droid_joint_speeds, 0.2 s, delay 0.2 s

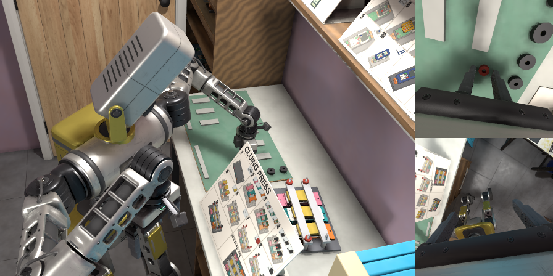R joints 108 41 -64 117 -58 115 -94, 307 -150 419, 0 0 -100, 0 -100 0, 110. L joints 102 127 -129 111 -109 66 41, 141 531 33, 0 0 -100, 78 -63 0, 32. Torso joints 460. Base. Camera 710 -574 1211, -42 62 -66, 80 60 5

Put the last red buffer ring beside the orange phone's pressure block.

[0.00, 0.00, 0.00, 0.00, 0.00, 0.00, 0.00, 0.00, 0.00, -0.01, -0.01, -0.01, 0.00, -0.01, 0.00, 0.71, 0.000, 0.000, 0.000, 0.00]
